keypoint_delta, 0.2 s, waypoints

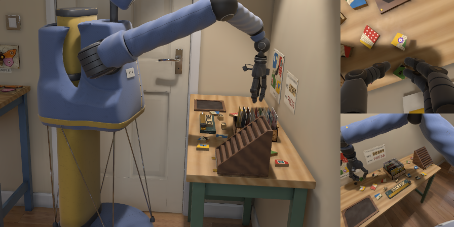R 450 508 2068, -1 100 -1, 48 1 88, 31, tips 0 -28 177, 15 26 178, -15 26 178. Base. Camera 1414, 1 28 96, 100 -3 0

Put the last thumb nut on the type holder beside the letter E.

R532510534502502498507500506t500501500i500499500m500500500 B500500500
